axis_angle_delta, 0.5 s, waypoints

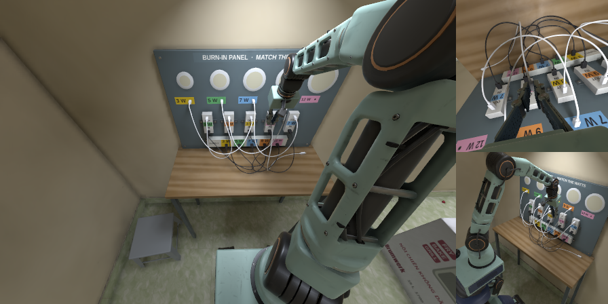R 587 -80 272, 37 1 -93, -1 100 0, 11. Base. Camera 0 133 683, 69 -1 -72, -2 -100 0

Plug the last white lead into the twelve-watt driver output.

position: 2.6 -2.3 -0.6; rotation: -0.13 -0.22 -0.97 0.4; gripper: 0.1
base: 0.0 0.0 0.0
